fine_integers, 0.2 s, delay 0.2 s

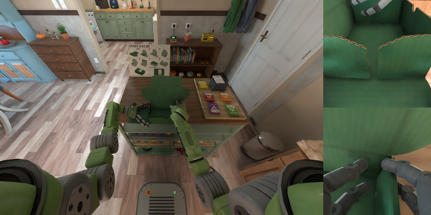R 629 -119 972, 80 -11 -59, 4 -97 25, 17, tips 18 -19 147, 18 14 145, -18 26 149, -18 -16 147. L 579 90 932, 1 -95 -31, -100 -1 0, 126, tips 18 89 138, 18 -89 137, -18 -89 137, -18 88 138. Base. Head 0 50. Camera 111 1 1577, 64 0 -77, 0 -100 0
62873,-11946,97200,26199,2249,13108,1737,1839,-1947,14675,1842,1391,14519,-1842,2581,14852,-1842,-1648,14658,57941,8976,93218,14443,-14330,10458,12610,1842,8867,13784,1842,-8938,13691,-1842,-8885,13741,-1842,8834,13758,0,0,0,14,8742

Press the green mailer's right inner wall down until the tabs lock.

62910,-11912,97269,26221,2176,13108,3013,1839,-1754,14665,1842,2843,14977,-1842,633,14229,-1842,-1675,14662,57918,8986,93157,14437,-14326,10463,12610,1835,8863,13788,1842,-8744,13773,-1842,-8802,13723,-1842,8834,13754,-6,5,2,27,8742
